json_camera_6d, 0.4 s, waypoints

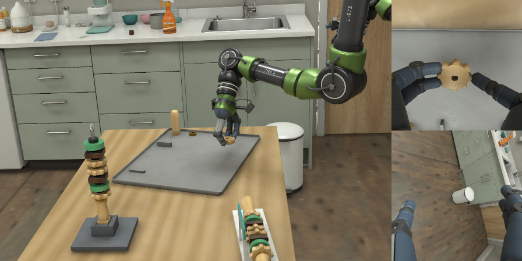R 482 -310 1979, -42 28 86, 15 -92 37, 126, tips 0 -75 146, 12 74 147, -12 74 147. L 93 36 1652, 5 93 35, -43 34 -84, 39, tips 0 28 129, 12 -27 130, -12 -27 130. Base. Camera 675, -6 -93 -35
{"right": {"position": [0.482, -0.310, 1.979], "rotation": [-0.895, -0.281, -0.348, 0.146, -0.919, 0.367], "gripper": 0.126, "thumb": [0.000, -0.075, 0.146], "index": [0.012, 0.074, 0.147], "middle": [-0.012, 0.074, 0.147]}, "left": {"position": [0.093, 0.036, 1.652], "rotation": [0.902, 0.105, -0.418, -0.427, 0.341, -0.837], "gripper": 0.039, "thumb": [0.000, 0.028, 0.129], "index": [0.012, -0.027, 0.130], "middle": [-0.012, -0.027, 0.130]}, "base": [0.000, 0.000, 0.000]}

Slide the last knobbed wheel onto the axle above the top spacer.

{"right": {"position": [0.482, -0.310, 1.979], "rotation": [-0.895, -0.281, -0.347, 0.146, -0.919, 0.367], "gripper": 0.126, "thumb": [0.000, -0.075, 0.146], "index": [0.012, 0.074, 0.147], "middle": [-0.012, 0.074, 0.147]}, "left": {"position": [0.002, -0.007, 1.511], "rotation": [0.948, 0.066, -0.312, -0.315, 0.349, -0.882], "gripper": 0.024, "thumb": [0.000, 0.022, 0.127], "index": [0.012, -0.023, 0.129], "middle": [-0.012, -0.023, 0.129]}, "base": [0.000, 0.000, 0.000]}
